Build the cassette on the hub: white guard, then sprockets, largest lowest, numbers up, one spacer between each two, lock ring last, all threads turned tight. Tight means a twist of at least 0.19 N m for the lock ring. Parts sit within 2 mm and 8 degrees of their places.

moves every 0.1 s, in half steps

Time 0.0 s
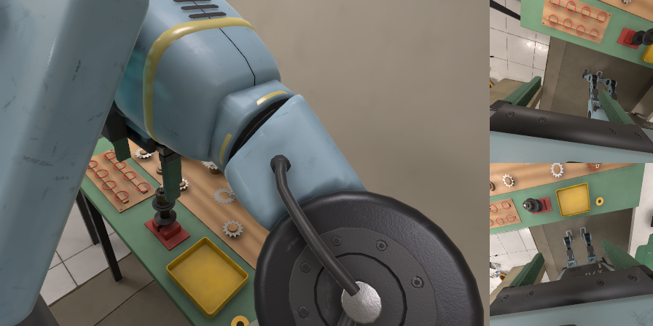C539 R471572329500600500576501435110e519536272 L383579388500600500576500435110e318545353

hold
B501502500
B503506499
B505511498
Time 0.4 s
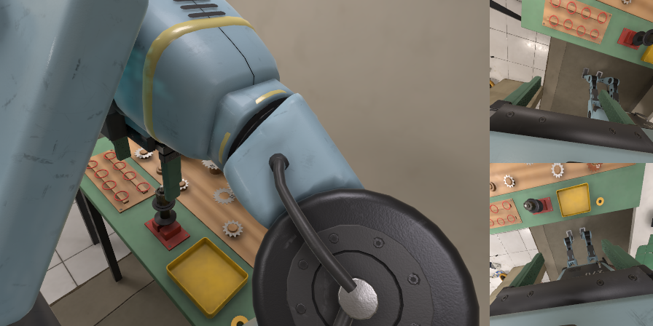C539 R471572330499600501576501435110e518536273 L383579389500600500576500435110e318545354

B508517497
B511523496
B513527495
B514530495
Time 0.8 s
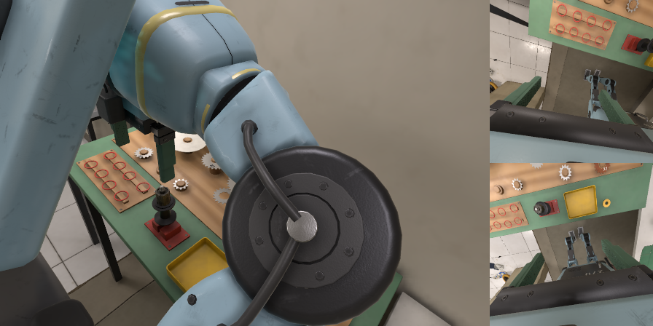C539 R467572341500600500575501434110e514536281 L380579400500600500575500434110e315545364

B516533495
B517535494
B517536494
B516535494
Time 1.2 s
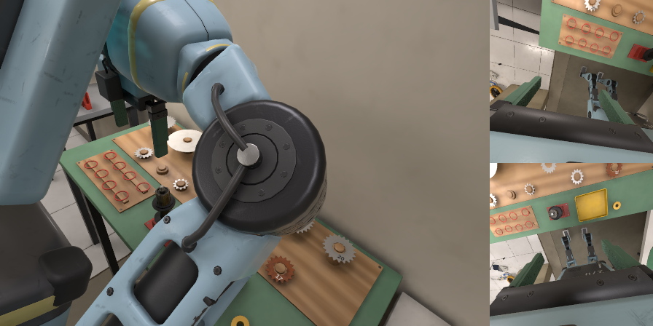C539 R461572355500600500574501432110e508536295 L376579417500600500574500433110e310545381

B516534494
B515532495
B514529495
B512524496
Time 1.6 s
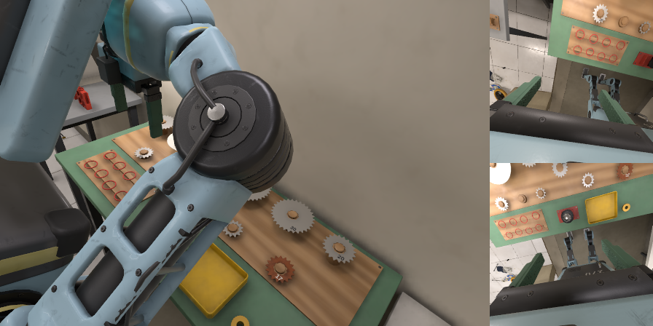C539 R457572368500600500573500431110e502536307 L372580431500600500573500432110e306545397

B509520497
B506514498
B504508498
hold
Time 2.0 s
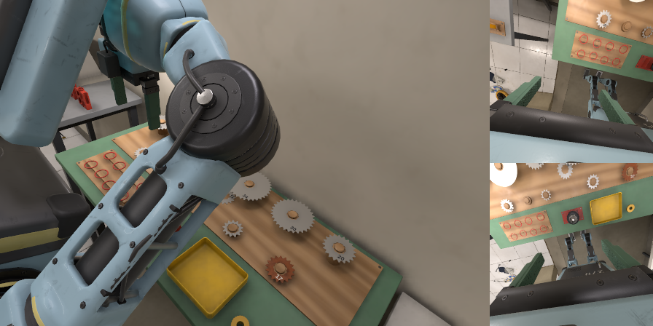C539 R455572373500600500572500431110e500536313 L371580437500600500573500431110e304545405

hold
hold
hold
hold
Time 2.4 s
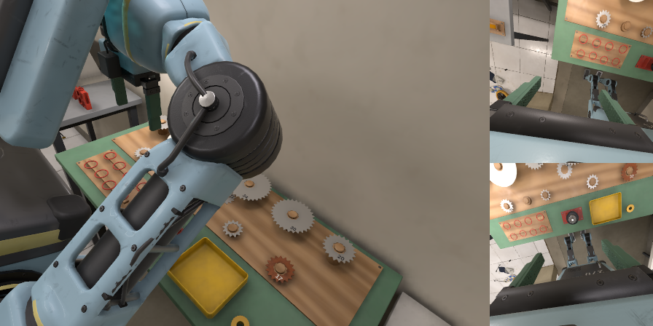C539 R455572373500600500572501431110e500536313 L371579436500600500573500431110e304545404

hold
hold
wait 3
L501502501
L503506506500496497500
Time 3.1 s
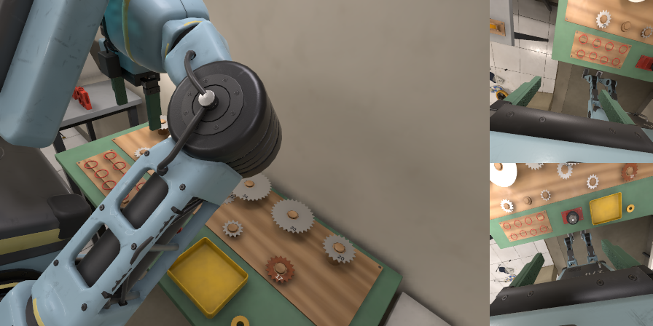C539 R455572373500600500572501431110e500536313 L371580436500600500573500431110e304545405

L506512514501492490500
L510520524500488483500e486524506
L515528531498484479500e486528506
L522536538498480473500e483538512
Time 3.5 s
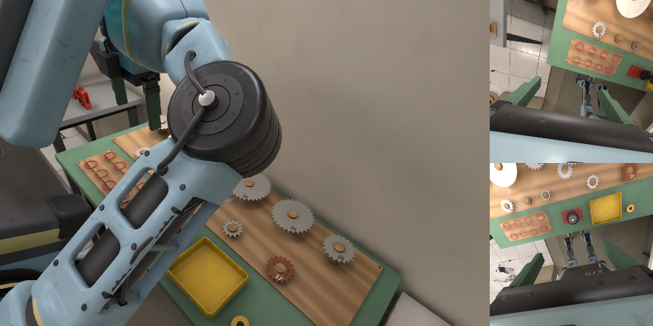C539 R455572373500600500572501431110e500536313 L373584441511599500578491438110e302550406

L528542546499476469500e480548515
L535548553498474465500e482556519
L543554553495472462500e485564521
L552554556495470459500e489568523
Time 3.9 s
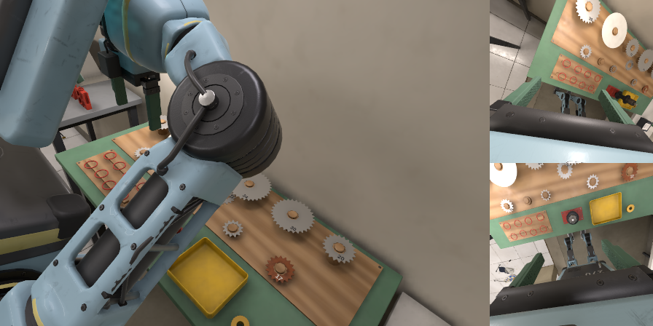C539 R455572373500600500572501431110e500536313 L381594452536593501583468455110e298562410

L560554555495470459500e495570526
L570556551491470458500e501574528
L577554547491474458500e508572530
L584552539489476459500e519564532
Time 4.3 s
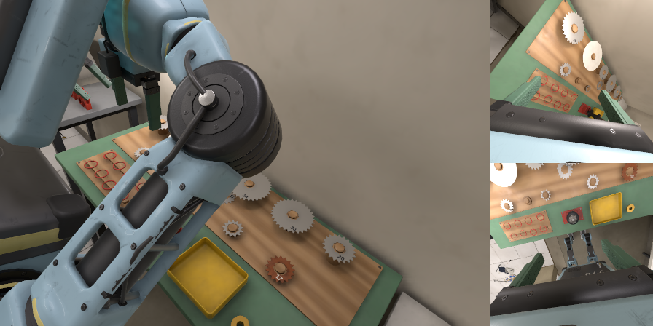C539 R455572373500600500572501431110e500536313 L395607463562578506577441476110e299578417

L591546532488478461500e522560532
L590542522488482463500
L591532515489484465500e532552531
L588530504490488468500e533544529
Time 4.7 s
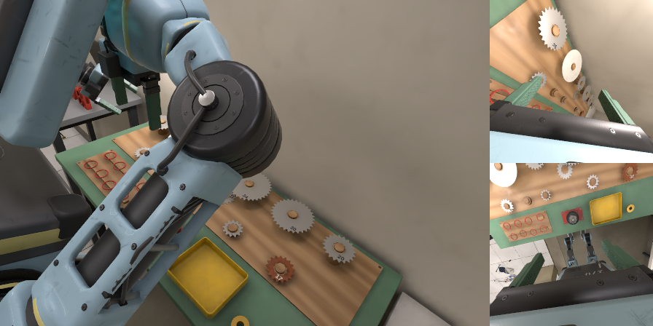C539 R455572373500600500572500431110e500536313 L415616468580559510560420493110e305591424

L585522498491490472500e532534525
L576518493491492475500e533530523
L566508489494496477500e533522521
L554510488494498483500e530518518
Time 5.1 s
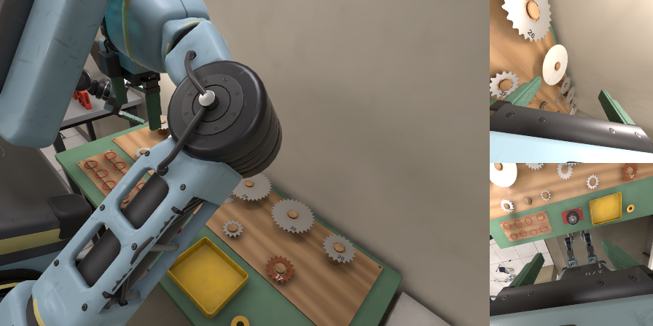C539 R455572373500600500572501431110e500536313 L432620467589544511544410501110e313598429

L541504489494498486500
L530502492496498490500
L515502495499500496500
hold
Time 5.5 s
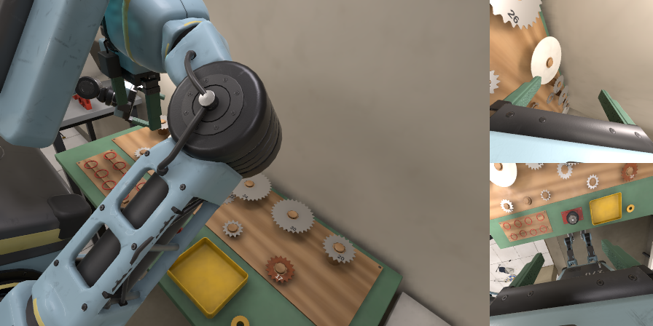C539 R455572373500600500572501431110e500536313 L439621466592538510537407504110e317600431

L500500500
hold
hold
R509510503504502501460 L496514499500500500460
R521524507510506504460 L493530499500500500460
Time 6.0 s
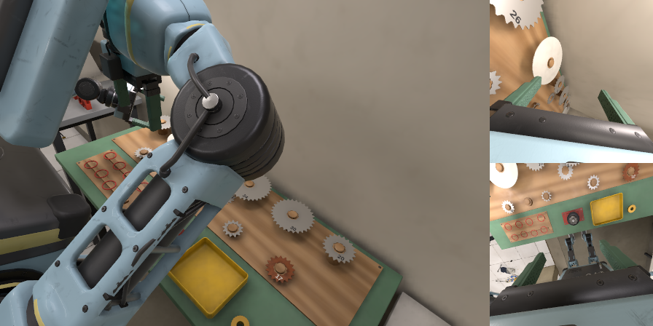C539 R456574373499600503571503430096e501537313 L438623465592538510537407504102e317601431

R541542512519510510460 L491552497500500500460
R555558515523514514460 L490570499500498500460
R564568517527516515460 L497576500500498500460
R568570519530516515464e568556438 L506570500500500500460
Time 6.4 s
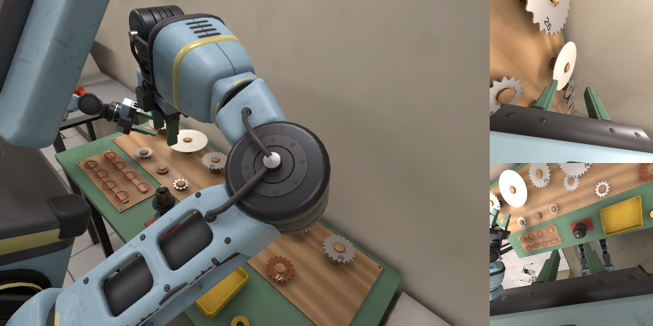C539 R469587377491597522562523425038e514546304 L437638465592538511537407504044e316604430

R568568519530516515500 L510552501500500500473
R568568519530518515500 L511530503
R568568519530518515500 L507514501
R568568519530516515500
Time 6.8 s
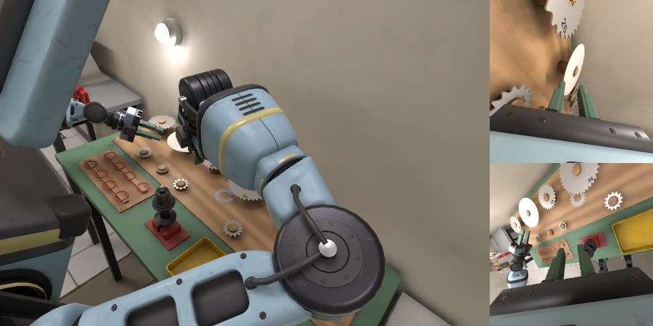C539 R483602380484588544549546426024e526561290 L439644465592537511537407504024e319609430

R568568519530516515500
R570570517530518515500e528568433
R571568519530518515500
R571566519531518516500
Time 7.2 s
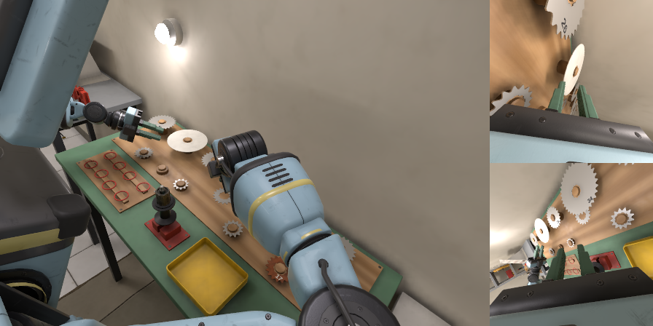C539 R499617384482574565533567433024e532576277 L439644465592537511537407504024e319609430

R570566517530518515500
R571566516530516515500
R572566517530516515500
R570566517530518515500
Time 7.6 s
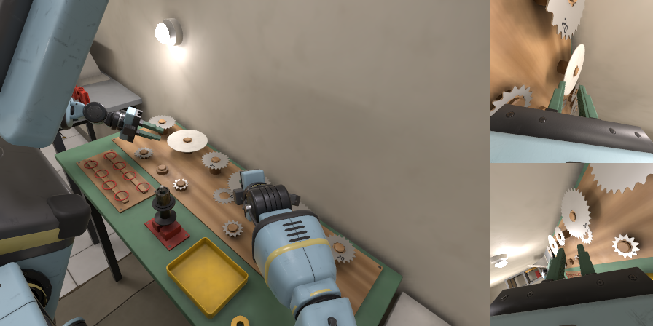C539 R514631387484555582517583447024e533591267 L439644465592538511537407504024e319609430

R557564522530518515500e497552489
R540560525527516512500
R520546522520510508500
R506530517513506507500
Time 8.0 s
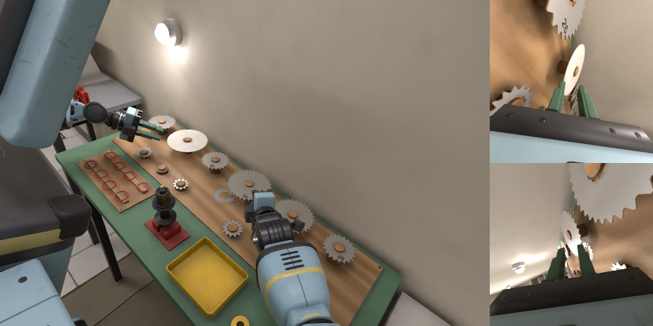C539 R521643392488539591506592461024e532602267 L439644465592538511537407504024e319609430

R502512510
hold
R501500501500502500500
hold
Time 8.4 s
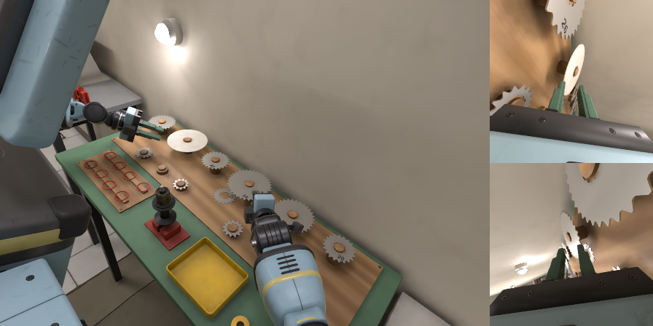C539 R521644392490537592504593463024e532606267 L439644465592537511537407504024e319609430

hold
L506508503
L511516505
R500500500 L520520508e521514507
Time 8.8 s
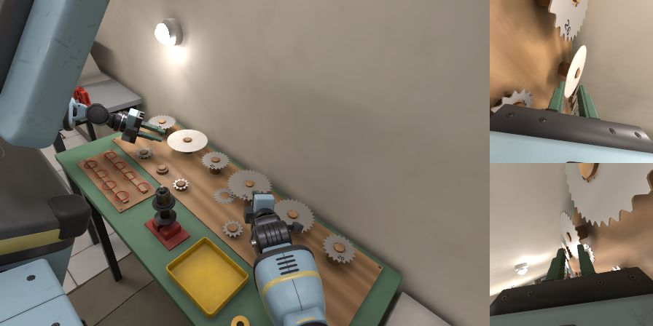C539 R521644392490538592504593463024e531606267 L441646466592538511537407504024e320610431

L526520508e527514509
L528516508e527516509
L527514504e526514508
L523508502e521510507
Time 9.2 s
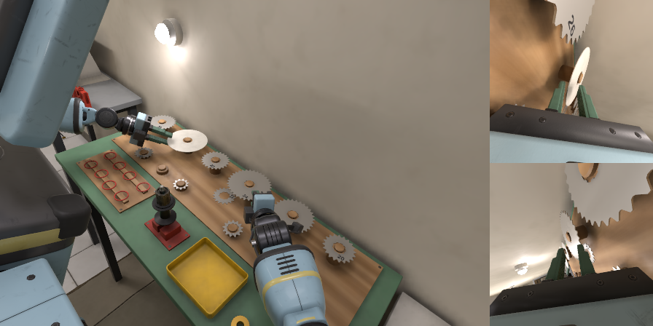C539 R521643392490537592504593463024e531606267 L447649467592537511537407504024e326614433

L516504504e514506505
L508504500e509504503
Le501500501
L499500501
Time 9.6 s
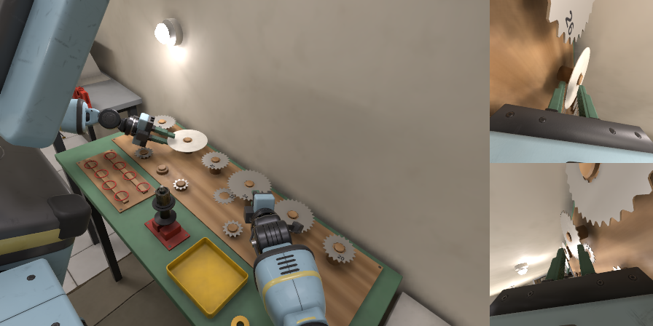C539 R521644392490538592504593463024e531606267 L449650467592538511537407504024e328614433

L499502501500502500476
hold
L500502500500500500500
hold
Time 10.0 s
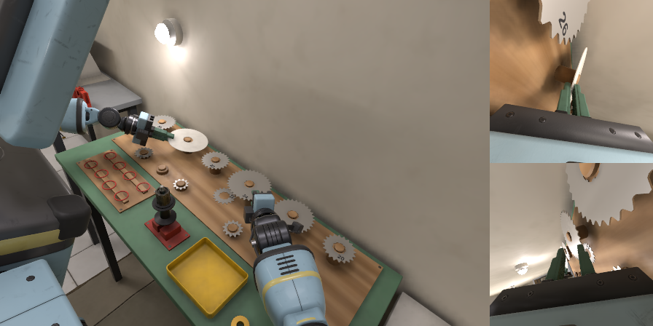C539 R521643392490537592504593463024e532606267 L449648468593536511535407504006e328615433

L499512499
hold
hold
L499508499
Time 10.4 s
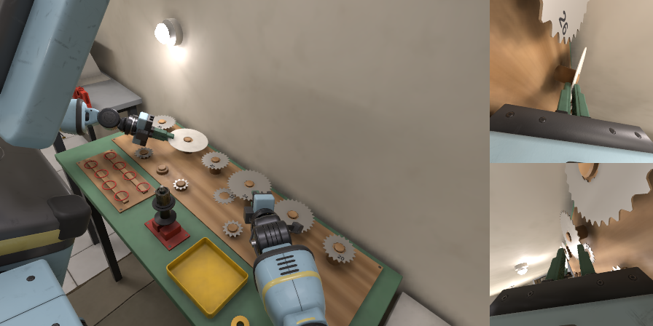C539 R521644392490537592504593463024e532606267 L449648468593535511534406504005e327615433

L499502499
L499490499
L500478500
L500466500
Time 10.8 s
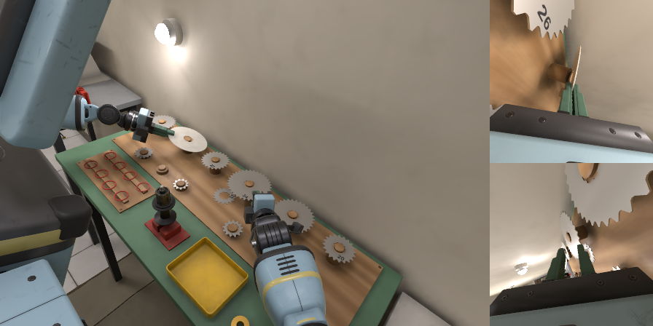C539 R521644392490537592504593463024e532606267 L449644468593536511536407504001e327613434

L500452497
L501438487500504500500
L502442469499510499500e489476500
L503450439496518493500e487486496
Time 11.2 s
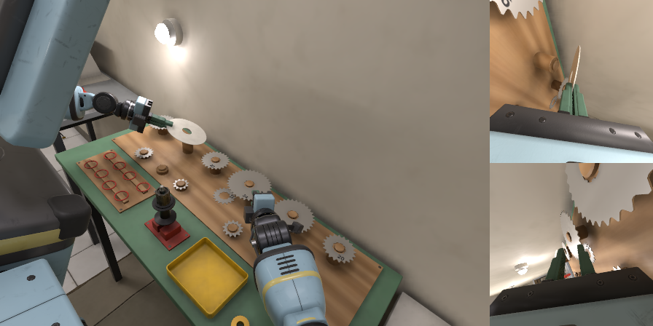C539 R521643392490537592504593463024e532606267 L450631463593536506535407503001e326607434

L503460414496526487500e483500492
L502468400497530486500
L502466394495532485500
L502464391495532485500
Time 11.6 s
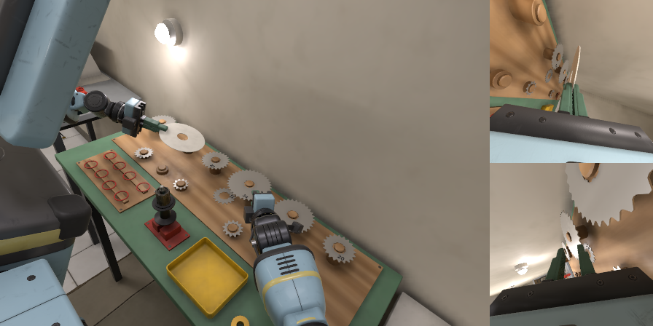C539 R521643392490537592504593463024e532606267 L450623441595525483525403499001e322608433

L502468391495532485500
L501468392495532485500
L501468392494532483500
L501474395495530485500
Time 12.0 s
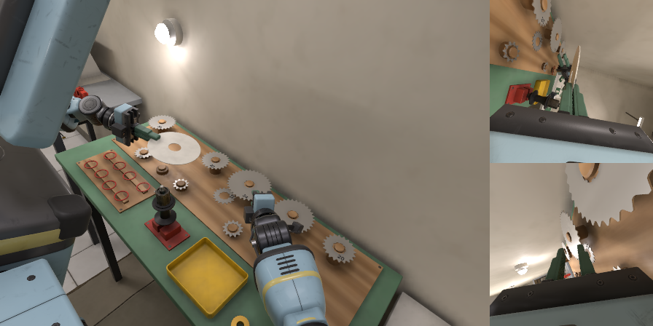C539 R521644392490537592504593463024e532606267 L450617417591513461514401498001e323614431

L501482398497528486500
L504492404497524489500e521530498
L505502408497522489500e524532498
L505506414497520489500
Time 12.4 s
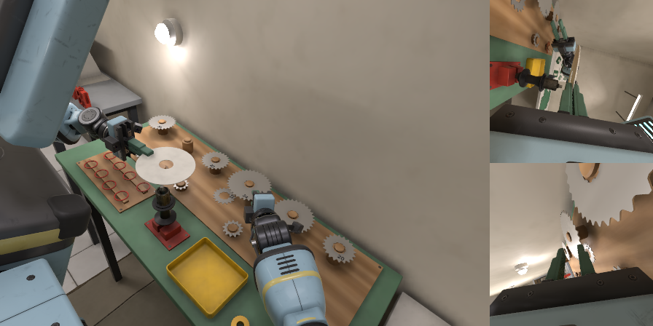C539 R521644392490537592504593463024e531606267 L450616396583504445504400499001e327621430

L503508422497518492500
L503506442497512494500
L502504463499508496500
L501502482
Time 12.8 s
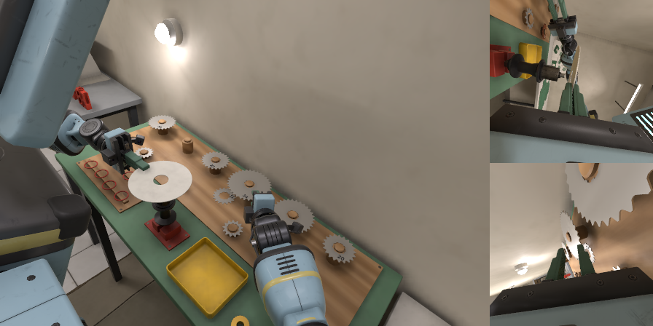C539 R521644392490537592504593463024e531606267 L451617385578500438500400500001e332627429

hold
hold
L500508500499500499500
L500518500496500496500
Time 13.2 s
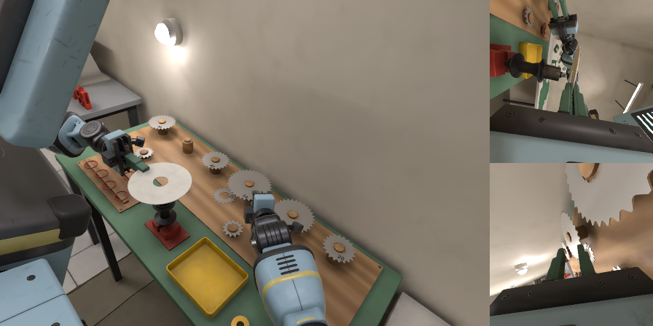C539 R521644392490537592504593463024e531606267 L451618385578499438499400501001e332628429

L500522500496500493500
L500524500497500494500
L501524499496500496500
L501520499496500496500
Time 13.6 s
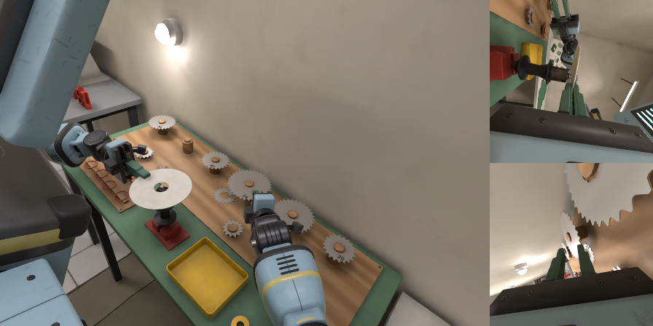C539 R521644392490537592504593463024e531606267 L451623384578494438495400504001e331635425

L501514501
L500512500
L501508499
L503504497
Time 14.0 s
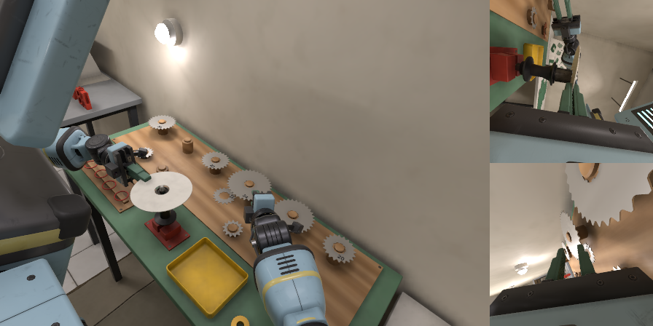C539 R521644392490537592504593463024e531606267 L451625384578493438494400504001e331637423

L503502497501500501500
L501500499503500503500
L501498499503500506500
L501498499504500507500
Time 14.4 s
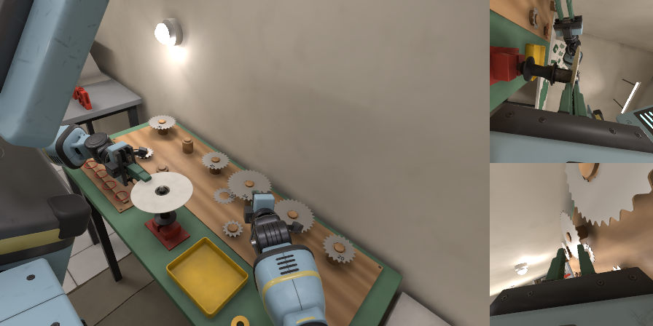C539 R521644392490538592504593463024e531606267 L451625384578497438497400502001e332635424

L500500500506500506500
hold
L500502500501500501500
L500500500
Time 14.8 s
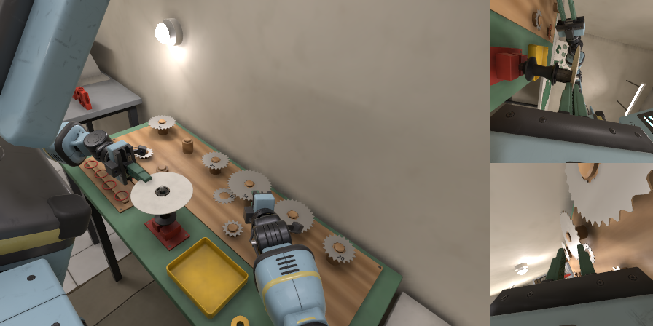C539 R521644392490537592504593463024e531606267 L451626384578500438500400500001e332633426

hold
hold
R499508504 L500506500
R496518510 L500512500e500498500
R495524517 L500518500e499502499
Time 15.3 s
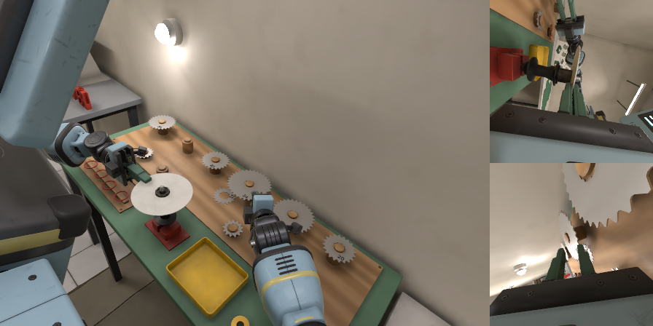C539 R521646393489538592504593463024e531607268 L451627384578500438500400500001e332633426

R496524521 L500522500e498510493
R496518527 L500524500
R496512527 L500522500
R498510523 L500520500
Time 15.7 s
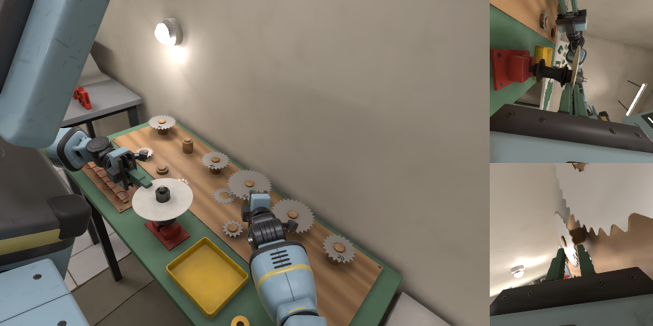C539 R520650399489537592504593463024e531611274 L451632384578500438499400500001e331635424

R499508516 L500514500
hold
L500502500
hold
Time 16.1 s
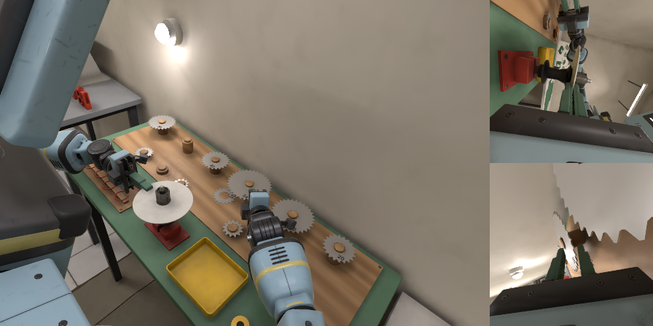C539 R520651401489537592504593463024e530612276 L451634384578500438499400500001e331636423

R500500500500500500476 L500500500500500500511
hold
hold
hold
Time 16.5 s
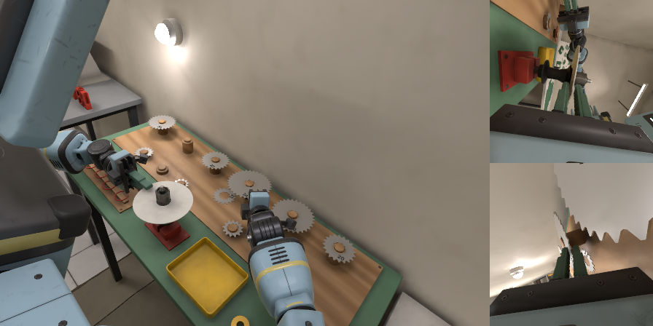C539 R520649401489536593504593464007e530612276 L451634384578500438499400500012e331636423

hold
hold
hold
R501508499 L497500503
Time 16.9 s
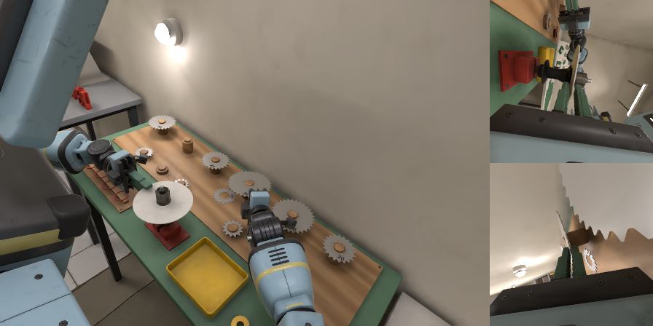C539 R520649401489535593504594466005e530612275 L451634384578500438499400500012e331636423

R501500499493500499500 L494500506
R500488500 L490500510
R499474501 L485500513
R500460500 L479500516
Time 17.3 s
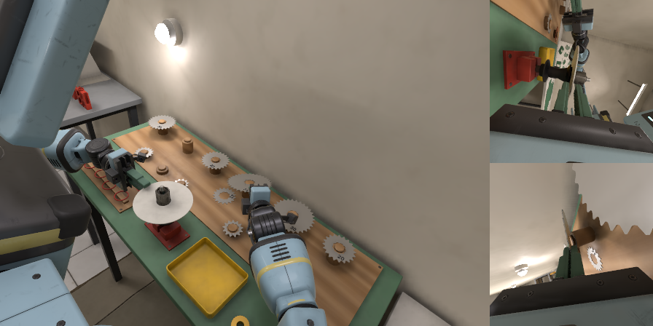C539 R520645402489535593504594465001e531610276 L449634386578500438499400500012e329635423

R497444497494498500500 L476500519501500501500
R487432493501492501500 L471496522503500506500
R476440485503486503500e510438487 L468492525506500511500
R471456481506484503500 L474490522509500514500
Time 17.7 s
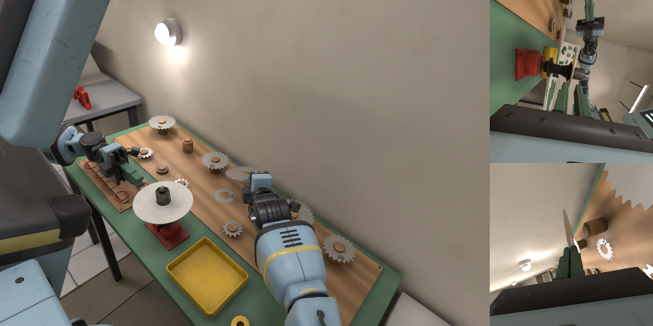C539 R517633400484536592505593464001e533599274 L443633391578505438504400498012e323629423

R473472479507484504500 L482488516510500513500
R473484479507484504500 L486488512510500513500
R471480478509482506500 L486488512510500515500
R458474468510476507500 L479484516515500520500
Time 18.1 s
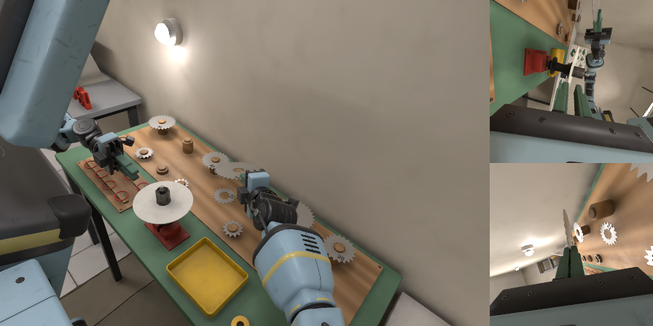C539 R511627395472531591506595469001e532602269 L439630394577518439514402490012e319619427

R447466460513470507500 L472478520517498525540
R441460454514466508500 L468474525520498528540
R441462452516466510500 L468474525522500529540
R441464452516466510500 L469476526522500529500
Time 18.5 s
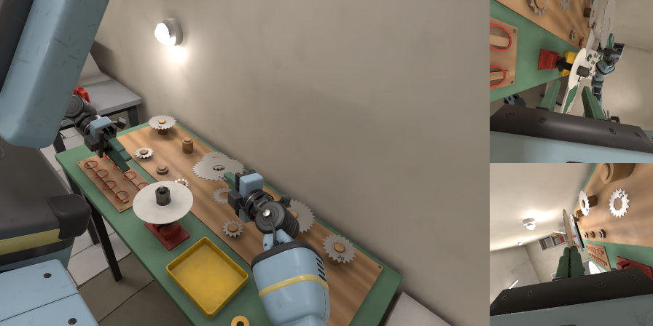C539 R499620386450521584507598480001e529613263 L433625400572542444534409475049e316606430

R438470452516466510500 L469476526519498529500
R433482452514466508500e489532492 L469474526519498529500
R427496449513464510500e484540496 L468472527522498529500
R426506450513466510500e476558499 L467474529522500529500
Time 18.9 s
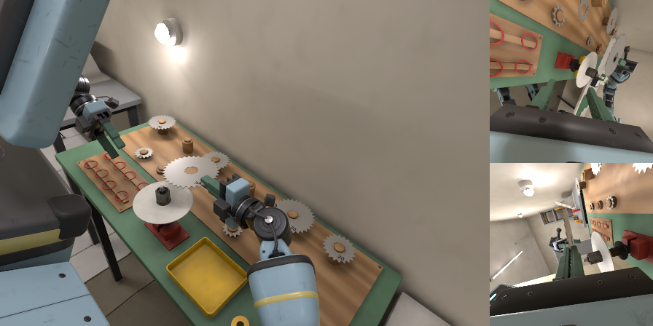C539 R484616375428509569504600492001e527620261 L426619406561565454553424463060e317600431

R430512455513470510500e469566503 L468474527520500528500
R446510464510476507500e470558505 L468472527522498529500
R464506477507484504500e477542506 L467472526520498531500
R483504489e485526505 L465472528520498531500
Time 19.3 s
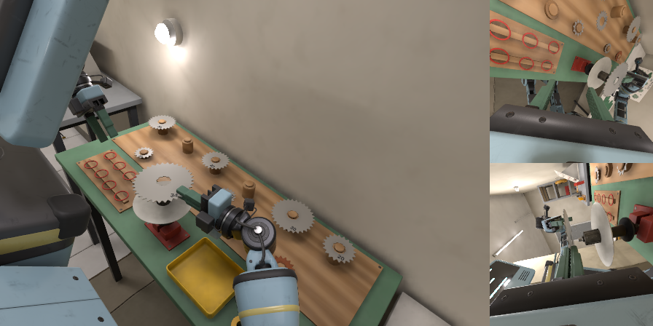C539 R472618368417501556501600500001e521632262 L418612412545583467568444453060e322597434

R494500497e494510503 L467472529519500529500
L465472528522500529500
L465472528522500529500
L465472528520500531500e536472515
